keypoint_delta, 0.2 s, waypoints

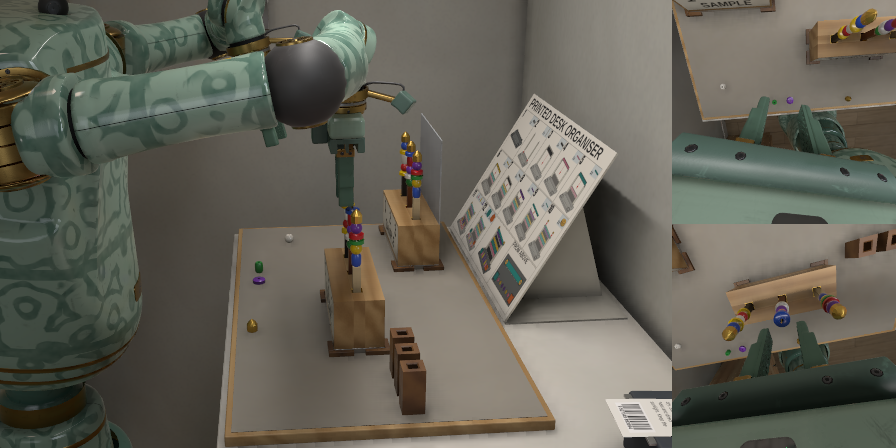R 9 394 1220, 1 100 0, 8 0 -100, 31. L -100 354 1401, 25 97 -5, -22 0 -98, 36. Camera 1412, 0 34 94, 100 1 0

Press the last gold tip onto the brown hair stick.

R469522494500501500500501500 L500500500
